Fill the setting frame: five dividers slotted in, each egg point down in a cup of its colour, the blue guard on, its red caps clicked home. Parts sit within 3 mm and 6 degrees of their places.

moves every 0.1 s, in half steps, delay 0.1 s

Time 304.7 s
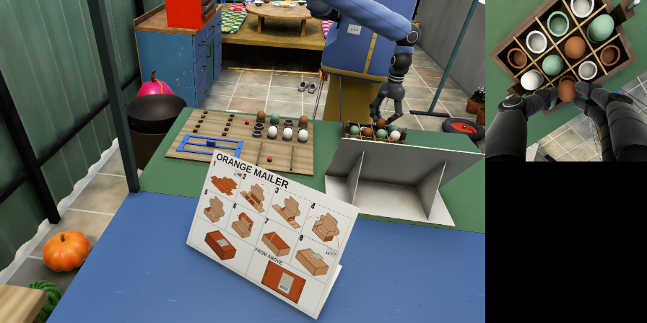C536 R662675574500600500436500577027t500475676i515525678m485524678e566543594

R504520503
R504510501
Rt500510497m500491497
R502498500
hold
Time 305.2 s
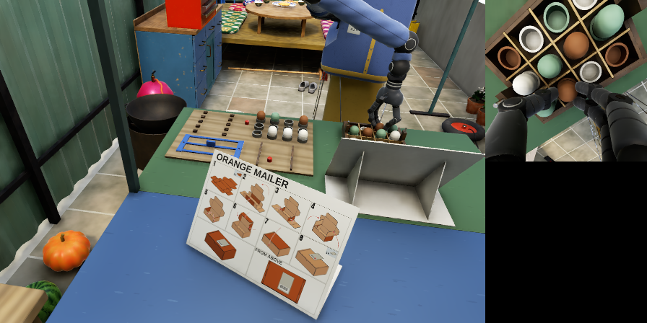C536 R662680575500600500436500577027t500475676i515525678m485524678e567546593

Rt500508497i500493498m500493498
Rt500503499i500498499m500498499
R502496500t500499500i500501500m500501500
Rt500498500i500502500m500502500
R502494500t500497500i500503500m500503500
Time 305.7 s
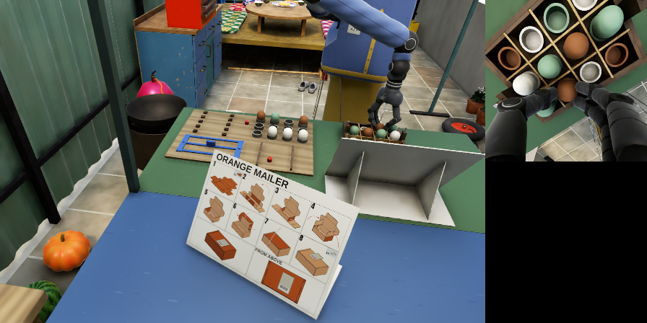C536 R662680574500600500436500577030t500473676i515527678m485525678e567546593

R502482502t500496500i500504500m500504500
R502468502t500494500i500506500m500507500
R494450501i500504500
R480438498
R446442495
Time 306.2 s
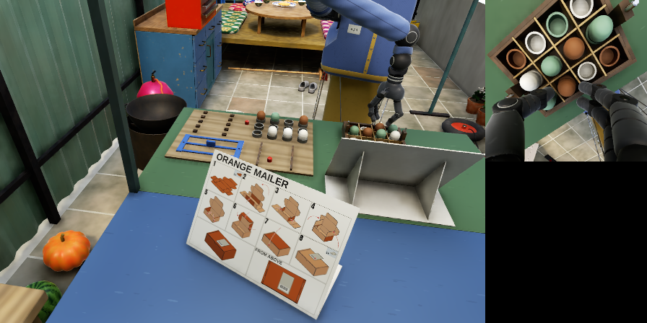C536 R660670574500600500436500577043t500467677i515532678m485532678e563540596

R416460491500502500500t500499500e425470546
R398478490
R394490489502502500500
R394498489502502500500
R395500488500504502500
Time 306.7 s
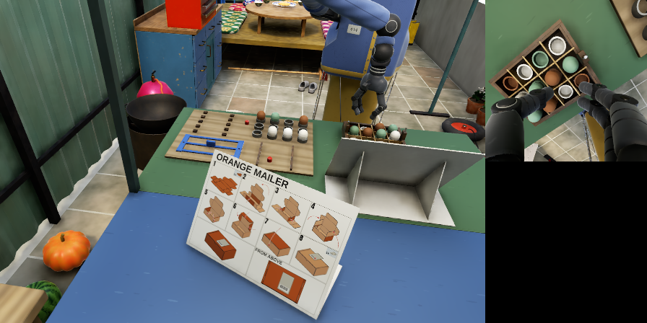C536 R635665571501600500437500578044t500466677i515532678m485532678e542536608

R394498489e426498552
R394498489500502502500e429496555
R397496488500502500500e431500555
R395498488500504500500e433504555
R394498489500504502500
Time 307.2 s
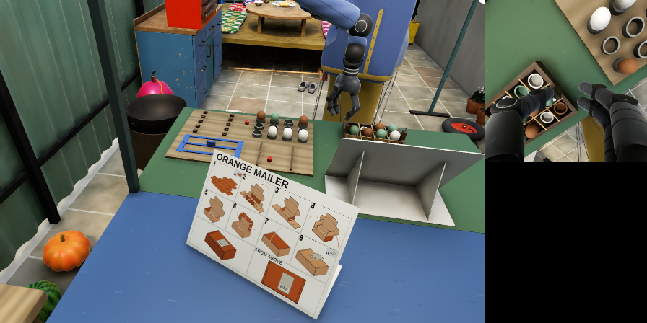C536 R609665568501600500439501579044t500466677i515532678m485532678e526535620

R394498489
R394498489500502502500
R394498489
R396498490500504502500e454504551
R397498488e461502548
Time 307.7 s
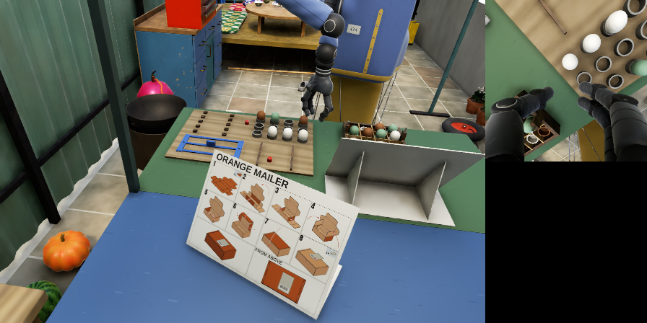C536 R578665564501600500441500581044t500466677i515532678m485532678e509537637

R402504489e464508542
R412510491500502502500e467516535
R432520492e476520522
R454526496e484520511
R478524498
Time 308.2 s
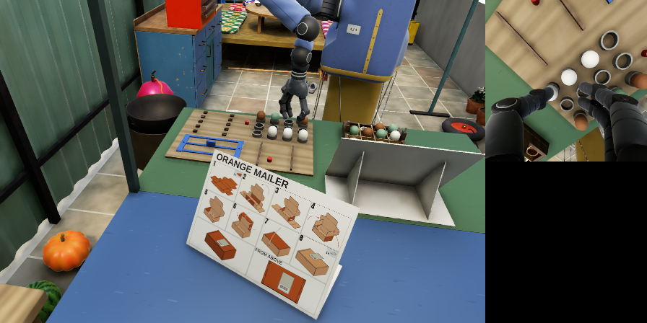C536 R558669562501600500442500582044t500466677i515532678m485532678e502539644

R494518499
hold
R504502503
hold
hold
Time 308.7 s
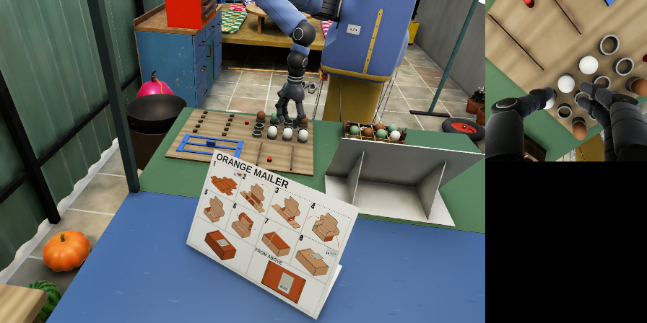C536 R556673562500600500442500582044t500466677i515532678m485532678e501541644

hold
R504504501
R504514499
R504524499500502500500
R504530501
R504530501
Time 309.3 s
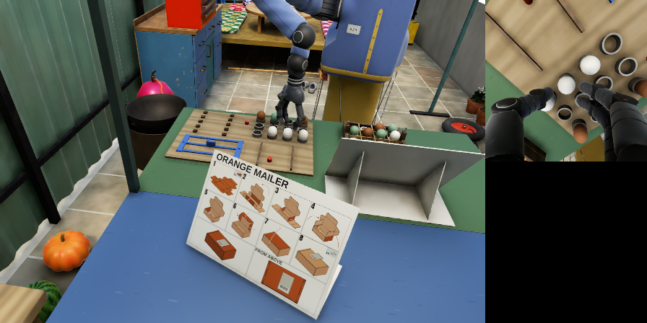C536 R556676561500600500443500582044t500466677i515532678m485532678e501543643

R502528500
R502520500
R502512502
hold
R502500500
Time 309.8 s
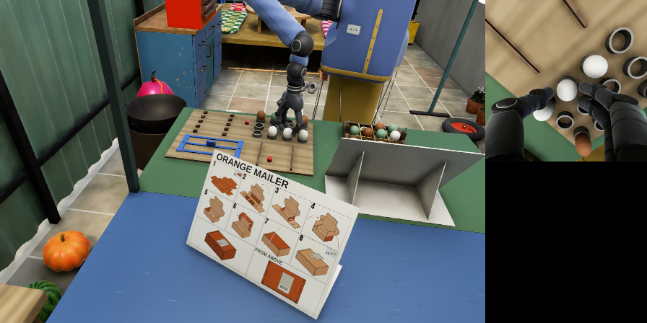C536 R557683561500600500443500582044t500466677i515532678m485532678e501548641

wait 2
Rt500504500i500496500m500496500
Rt500505500i500495500
Rt500505500m500496500
Rt500505500i500495500m500496500
Rt500505500i500495500m500496500
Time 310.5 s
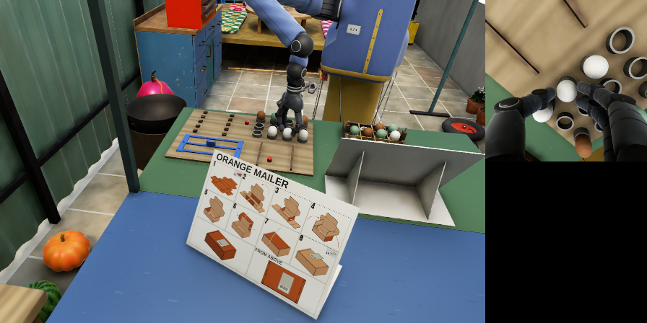C536 R556683561500600500443500582035t500471676i515528678m485529678e501548641

Rt500500501i500499500m500496500
Rt500499500m500496501
Rm500496501
Rm500495500
Rt500502499m500499499
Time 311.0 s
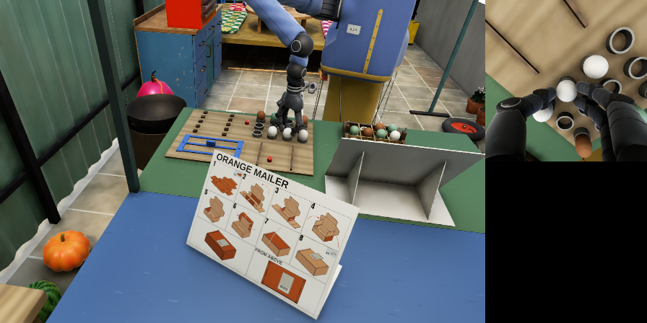C536 R556683561500600500443500582032t500471677i515527678m485524679e501548641

Rt500506498i500496499m500498499
Rt500509497i500494498m500496498
R504494503m500494498
R504482503t500508498i500493498
R504464501m500494498
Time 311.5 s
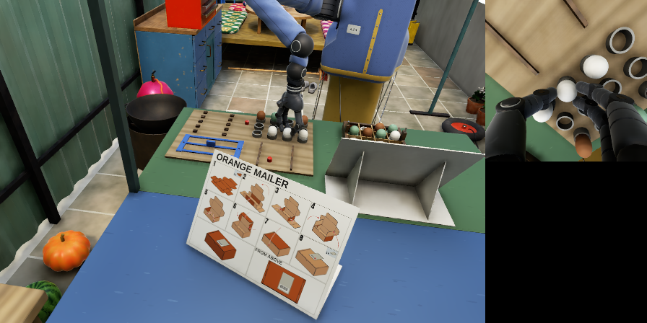C536 R557683561500600500443500582029t500473676i515526678m485523678e501548641

R504440501e504464513
R508420501t500508498
R530408505500498500500t500510497i500492498m500493498
R555410510500496500500t500511497i500491498m500492498
R581432512
